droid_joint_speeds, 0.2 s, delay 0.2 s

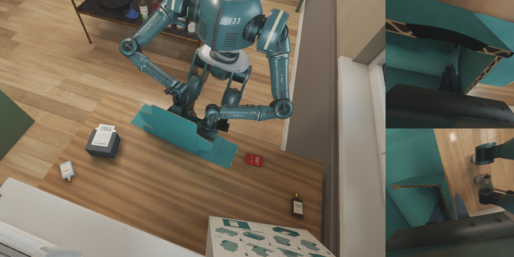R joints 64 26 -97 105 62 -79 -8, 365 -59 771, 1 0 -100, -100 -1 -1, 26. L joints 45 33 -75 102 28 -77 69, 469 118 758, 42 1 -91, -1 100 0, 2. Torso joints 393. Base. Camera 919 253 1722, -47 -19 -86, -45 89 4

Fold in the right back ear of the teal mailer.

[0.20, 0.27, 0.35, 0.34, 0.36, -0.23, 0.31, 0.77, 0.00, 0.00, 0.00, 0.00, 0.00, 0.00, 0.00, 1.00, 0.000, 0.000, 0.000, 0.00]
